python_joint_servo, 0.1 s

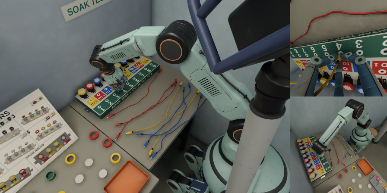R joints -13 34 78 -24 63 -21, 557 49 63, 3 -32 -95, 70 68 -21, 6, tips 0 -10 145, 12 6 147, -7 5 144. Torso joints 169. Base. Camera -1 489 781, 43 -49 -76, -77 -64 -3
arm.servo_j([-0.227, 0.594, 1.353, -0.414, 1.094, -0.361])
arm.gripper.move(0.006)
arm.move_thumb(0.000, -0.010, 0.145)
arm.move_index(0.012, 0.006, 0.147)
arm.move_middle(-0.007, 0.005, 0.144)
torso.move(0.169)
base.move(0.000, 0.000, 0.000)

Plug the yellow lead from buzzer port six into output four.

arm.servo_j([-0.225, 0.606, 1.355, -0.416, 1.080, -0.356])
arm.gripper.move(0.000)
arm.move_thumb(0.000, 0.004, 0.138)
arm.move_index(-0.009, -0.005, 0.133)
arm.move_middle(0.008, -0.005, 0.134)
